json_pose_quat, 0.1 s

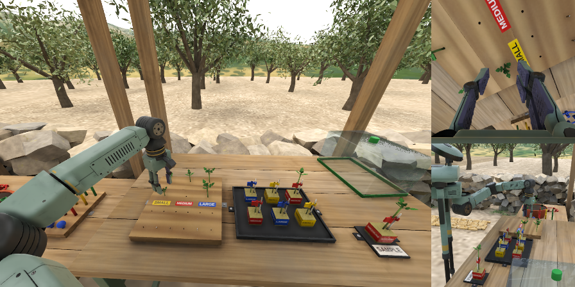R 732 9 64, 0 0 -100, -60 80 0, 47. Base. Camera 242 -32 479, 83 -32 -46, -35 -94 0
{"arm": {"position": [0.732, 0.009, 0.064], "rotation": [0.000, -0.315, 0.949, 0.001], "gripper": 0.047}, "base": [0.000, 0.000, 0.000]}

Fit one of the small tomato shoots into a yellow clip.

{"arm": {"position": [0.732, 0.009, 0.053], "rotation": [0.002, -0.316, 0.949, -0.001]}}
